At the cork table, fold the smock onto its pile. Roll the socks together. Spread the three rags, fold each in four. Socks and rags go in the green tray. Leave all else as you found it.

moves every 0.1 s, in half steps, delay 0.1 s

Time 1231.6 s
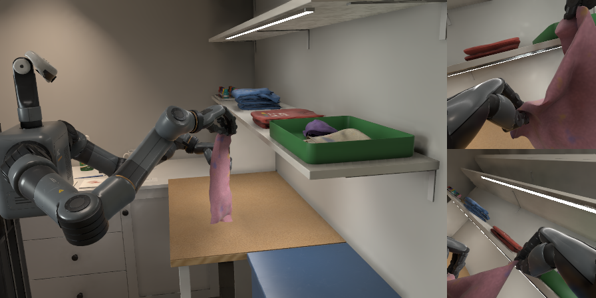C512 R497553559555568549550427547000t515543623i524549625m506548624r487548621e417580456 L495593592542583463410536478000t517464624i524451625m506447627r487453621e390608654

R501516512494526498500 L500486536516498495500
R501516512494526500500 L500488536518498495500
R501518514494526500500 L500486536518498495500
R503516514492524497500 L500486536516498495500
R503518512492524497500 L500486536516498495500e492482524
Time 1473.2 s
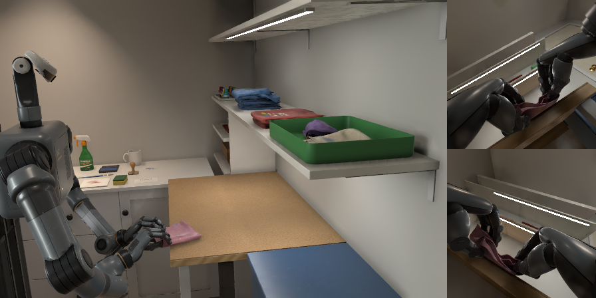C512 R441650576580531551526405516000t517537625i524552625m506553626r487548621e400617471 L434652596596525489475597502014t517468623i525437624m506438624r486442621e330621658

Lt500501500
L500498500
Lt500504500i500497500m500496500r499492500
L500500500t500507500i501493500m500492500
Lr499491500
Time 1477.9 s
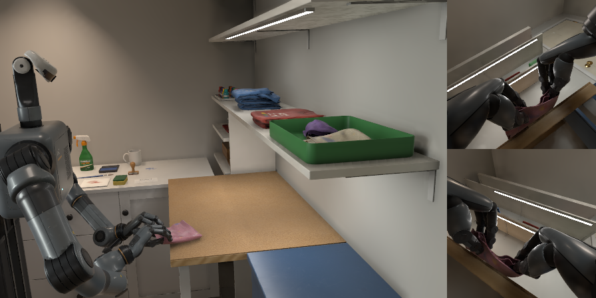C512 R442647577580534550529406518000t517537625i524552625m506553626r487548621e401616469 L434648597594533489467594504000t517463624i524447625m506447627r487452621e327618661

R516458505495500510500 L520452507501502510500
R518456505495500510500 L522450507501502512500
R522456505493500508500 L524450508501504512500
R522456505493502508500 L526452508501504510500
R522454505493504510500 L528452508501504510500
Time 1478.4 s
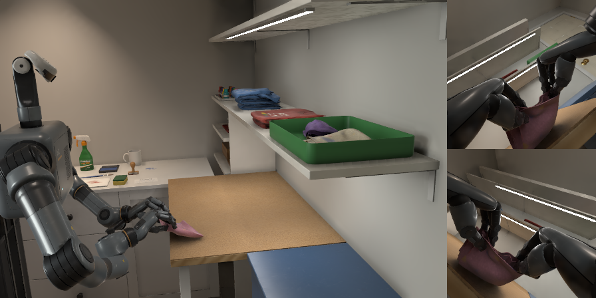C512 R447635578577543548536410523000t517537625i524552625m506553626r487548621e403611465 L440636599589543486457590507000t517463624i524447625m506447627r487452621e326612666

R520454505495502510500e512484495 L526452506501506510500e498492506
R520454505495502510500e514484495 L524450508501506510500
R518454503493504510500e512488497 L524450508501506510500
R516452503493504510500 L524450506503506510500
R516450505493504510500 L524448506503508510500
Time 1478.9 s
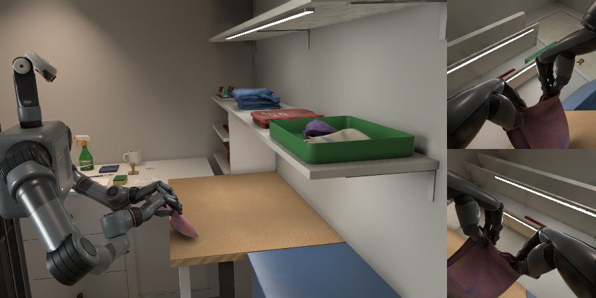C512 R452623579573553543545415527000t517537625i524552625m506553626r487548621e406607464 L447623601583553482449585511000t517463624i524447625m506447627r487452621e326611668

R516450505495506510500 L522448505501508510500e521486517
R512450505495506508500 L520448505501508508500e534470532
R510450503496506506500 L518448507503508508500e539458541
R508450503498506504500 L516448505502506506500e539454541
R508450503498506504500 L514448503500506504500e535450538
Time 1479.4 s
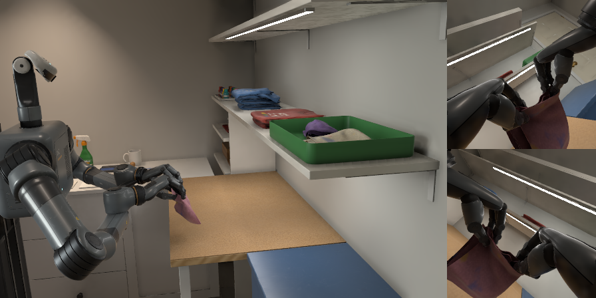C512 R456611580571560538553420528000t517537625i524552625m506553626r487548621e409605466 L451610602577560478443580517000t517463624i524447625m506447627r487452621e333605674

R506454500498506502500 L510454503500504502500
R504462500500506500500 L508462503502502500500
R502472500500504500500 L504470502500502500500
R500480500 L502478502
R500490500500502500500
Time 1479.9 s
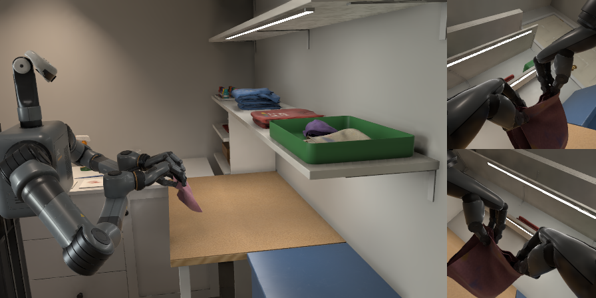C512 R457599581571562534556421526000t517537625i524552625m506553626r487548621e413605469 L454599602574562474442579520000t517463624i524447625m506447627r487452621e340594681

hold
L500500500
hold
hold
hold
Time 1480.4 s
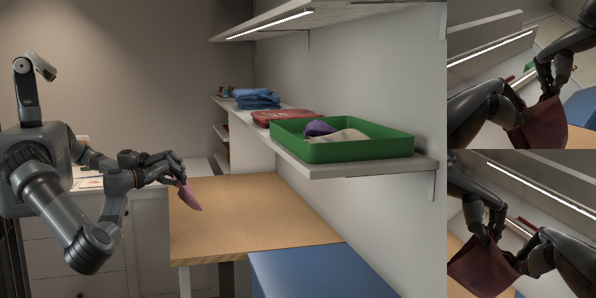C512 R457598581572561533556421526000t517537625i524552625m506553626r487548621e414605470 L454598602574562474442579520000t517463624i524447625m506447627r487452621e340594681

hold
R500498500e504490498 L500496500
R500490500e504484498 L500490500
R500480498e500478498 L500480500e502478502
R498472498e500472498 L500472500e500468502
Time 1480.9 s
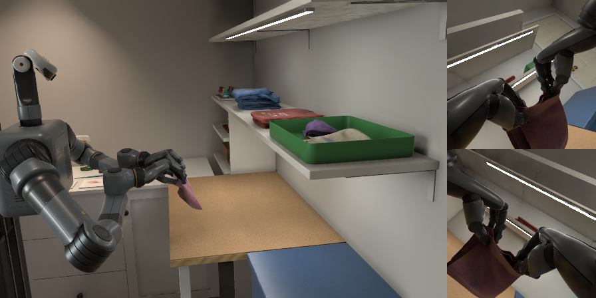C512 R457597581572561533556421526000t517537625i524552625m506553626r487548621e414603470 L454596602574562474442579520000t517463624i524447625m506447627r487452621e340593681

R498466500e500464498 L500464500e500462502
R500458500e500460500 L500458500e500458502
R500450500e502456500 L500450500e500452504
R500448500e502456500 L498448500e502448504
R500450500e502456500 L498450500e500450504
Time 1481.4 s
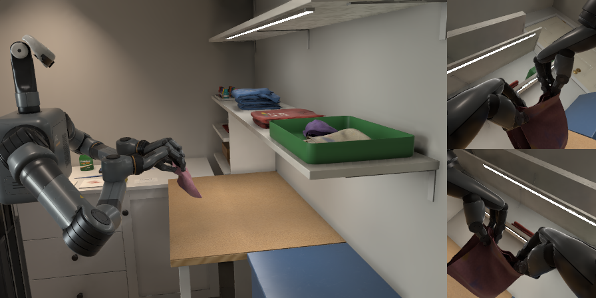C512 R457585581572561533556421526000t517537625i524552625m506553626r487548621e414593470 L454585602574562474442579520000t517463624i524447625m506447627r487452621e341582682

R498456500e500458498 L500456500e500456500
R498460498e498458498 L500458500e498460500
R500460498e498458498 L500460500e498460500
R500458500e500456498 L500458500e498458500
R500456500e500456500 L500456500e498456500
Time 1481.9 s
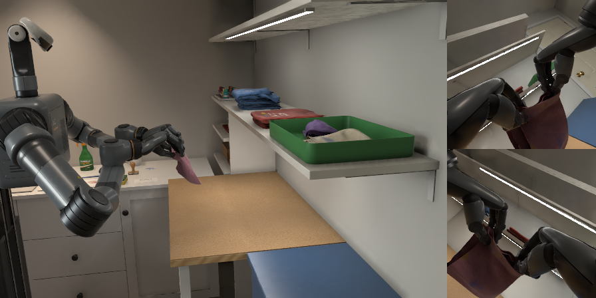C512 R457573581572561533556421526000t517537625i524552625m506553626r487548621e414581470 L454572602574562474442579520000t517463624i524447625m506447627r487452621e341569682

R500456500e500456498 L498454500e498454500
R500456500e500456498 L498456500e500454502
R500456500e500456498 L500456500e500456502
R500456498e500456498 L500456500e500456500
R500458498e500458498 L500458500e498458500
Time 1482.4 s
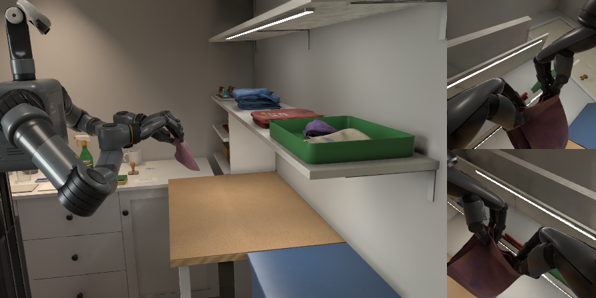C512 R457561581572561533556421526000t517537625i524552625m506553626r487548621e415569470 L454560602574562474442579520000t517463624i524447625m506447627r487452621e341557682

R500458500e500460500 L500458500e500458500
R500458500e500460500 L500458500e500458500
R500458500e500458498 L500456500e498458500
R500458500e500456498 L500458500e498458500
R498458500e500456498 L500458500e498456500
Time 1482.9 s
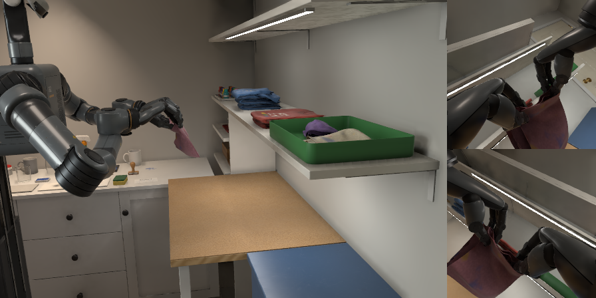C512 R457549581572561533556421526000t517537625i524552625m506553626r487548621e415558470 L454548602574562474442579520000t517463624i524447625m506447627r487452621e341545682

R498458498e500456498 L500458500e498456500
R500456498e500458498 L498456500e498456500
R500456500e500458500 L498456500e498458500
R500458500e500458500 L500458502e498458500
R500460500e500458498 L500460502e498460500
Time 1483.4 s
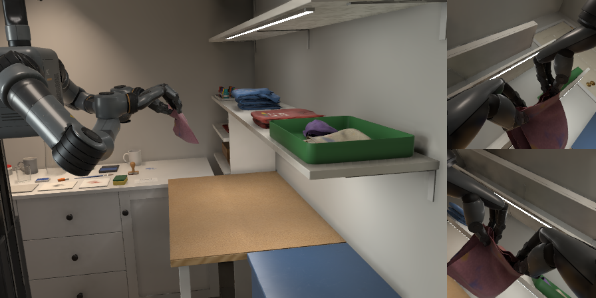C512 R457537581572561533556421526000t517537625i524552625m506553626r487548621e414546470 L454537602574562474442579520000t517463624i524447625m506447627r487452621e341533682

R500466500e498460498 L500464500e498464498
R500474500e496464496 L500472500e496470496
R500482498e498474498 L500482500e496480498
R500490498e500488498 L500492500
R500496500
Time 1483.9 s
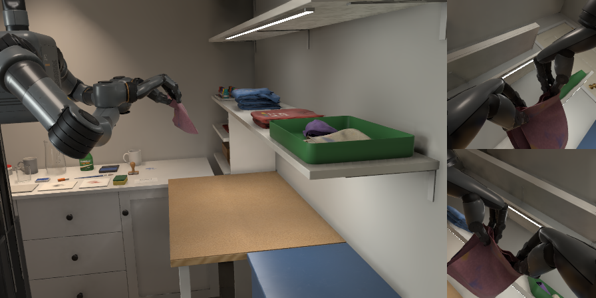C512 R457530581572561533556421526000t517537625i524552625m506553626r487548621e414536470 L454529602574562474442579520000t517463624i524447625m506447627r487452621e340525681

hold
hold
hold
hold
B502500498
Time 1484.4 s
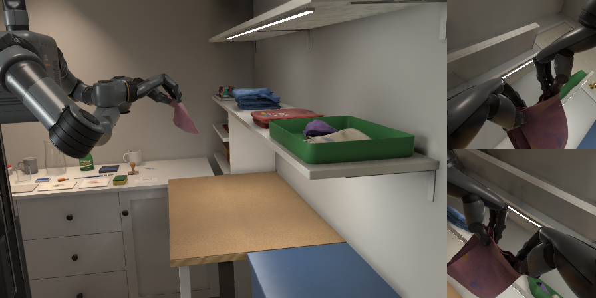C512 R457530581572561533556421526000t517537625i524552625m506553626r487548621e414536470 L454529602574562474442579520000t517463624i524447625m506447627r487452621e340525682

B511500488
B525499473
R510504499 B539498458
L520506497502502502500 B549498448
B555497443
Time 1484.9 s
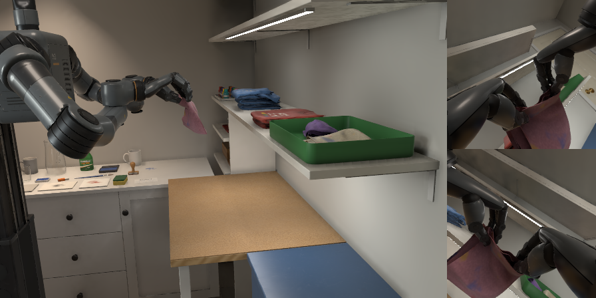C512 R469529572575561526557421520000t517537625i524552625m506553626r487548621e417536466 L468528593572561468444579525000t517463624i524447625m506447627r487452621e359525682

R510502495 B557497441
B554497444
B545498454
B535498464
B522499479
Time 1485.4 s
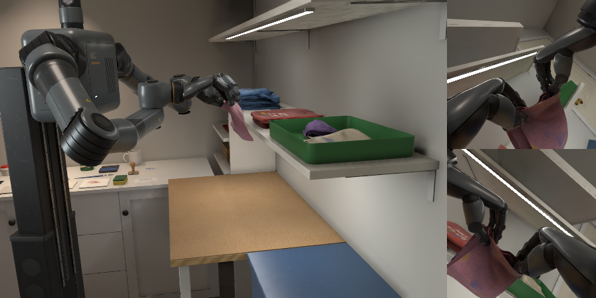C512 R501530545578562511561421508000t517537625i524552625m506553626r487548621e425535453 L504530567563562454450578537000t517463624i524447625m506447627r487452621e414524677

hold
R489496507 L489496507
hold
hold
hold
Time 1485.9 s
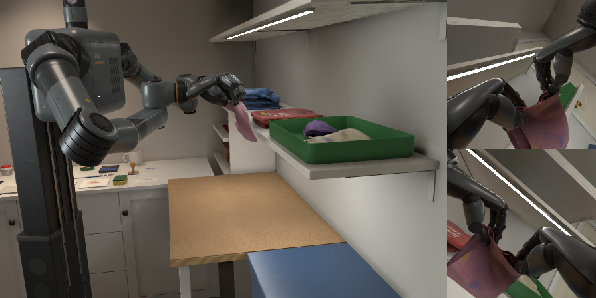C512 R502529543579561509561421507000t517537625i524552625m506553626r487548621e427536451 L505529565563562452451579538000t517463624i524447625m506447627r487452621e423524675

hold
hold
hold
R496498502
hold
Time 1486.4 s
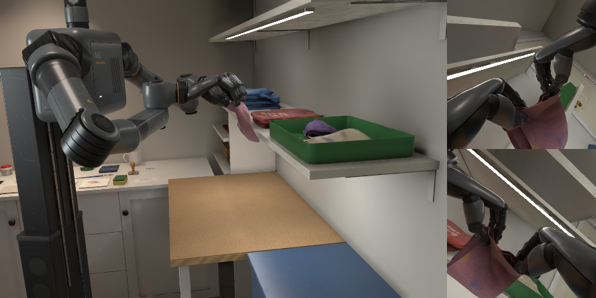C512 R503530542578562509561421507000t517537625i524552625m506553626r487548621e427536451 L507529564562562452451578538000t517463624i524447625m506447627r487452621e423524675

R498500500
hold
hold
hold
hold
